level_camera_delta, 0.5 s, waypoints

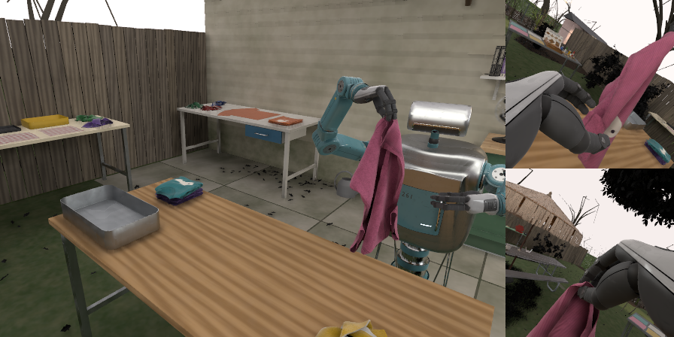R 395 174 922, 30 70 -65, -5 -67 -74, 0, tips 16 41 123, 21 56 124, 4 56 124. L 560 398 876, -68 20 71, 73 6 68, 47, tips 15 -16 124, 21 -78 125, 4 -77 125. Base. Camera 1576, 1 34 94, 100 -2 0

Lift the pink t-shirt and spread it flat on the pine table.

R483500507500530500501t500506497i500494498m500499500 L483508511503491501499t500499500i500500500m500501500 B500500500
